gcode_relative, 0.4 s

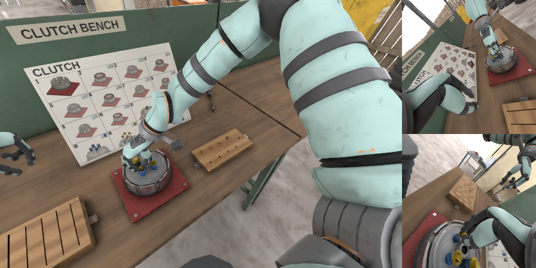R 434 -43 127, 0 0 -100, 12 99 0, 6, tips 13 30 104, 20 46 106, 5 50 106. L 477 176 222, 0 -1 -100, -61 79 -1, 5, tips 13 -27 105, 13 -52 106, 6 -37 62. Base. Head -29 41. Camera 116 -41 551, 60 -37 -71, -48 -87 5

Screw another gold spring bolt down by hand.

T1 G91 G1 X-0.3 Y0.4 Z0.0 A0.0 B-0.2 C-47.8 S0.0
T1 M100 (thumb) 0.3 3.2 -1.9
T1 M100 (index) -0.5 -2.8 -1.8
T1 M100 (middle) 0.2 -2.8 -1.8
T2 G91 G1 X0.0 Y0.0 Z0.0 A0.0 B0.0 C0.0 S5.0
